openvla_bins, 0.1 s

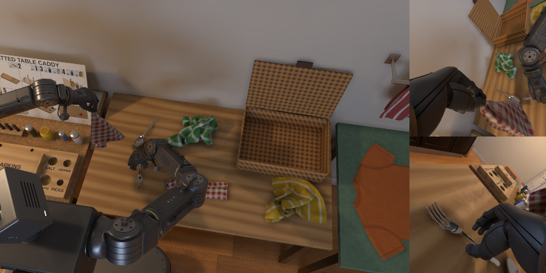R -284 136 1481, -1 45 89, -100 5 -4, 26, tips 12 20 104, 18 59 106, 3 59 105, -11 60 102, -23 60 92. L -399 -96 1211, 0 45 89, -81 53 -27, 0, tips 12 -37 105, 18 -44 106, 3 -43 106, -10 -38 102, -23 -40 92. Base. Camera 1420, 1 -45 -89

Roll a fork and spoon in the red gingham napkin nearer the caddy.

128 128 128 128 128 128 84 128 128 128 128 128 128 128 128 128 128 128 128 128 128 128 128 128 128 128 128 128 0 128 128 128 128 128 128 128 128 128 128 128 128 128 128 128 128 128 128
